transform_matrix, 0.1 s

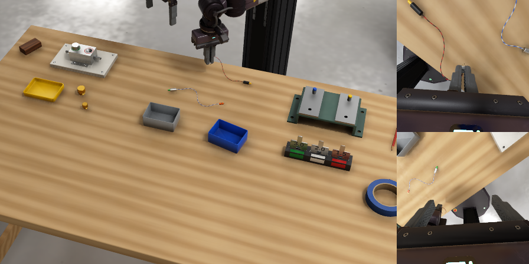R 442 43 232, 0 0 -100, 0 -100 0, 110. L 334 155 57, 1 0 -100, 96 -29 1, 5. Camera 1352 1314 1305, -45 -53 -72, -77 64 1
right matrix: 1.000 0.001 -0.002 0.442 0.001 -1.000 -0.001 0.043 -0.002 0.001 -1.000 0.232; gripper: 0.110
left matrix: 0.294 0.956 0.009 0.334 0.956 -0.294 0.001 0.155 0.004 0.008 -1.000 0.057; gripper: 0.005

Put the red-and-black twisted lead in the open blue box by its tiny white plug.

right matrix: 1.000 0.001 -0.001 0.442 0.001 -1.000 -0.001 0.043 -0.001 0.001 -1.000 0.232
left matrix: 0.293 0.956 0.027 0.329 0.956 -0.294 0.009 0.177 0.017 0.023 -1.000 0.093; gripper: 0.000
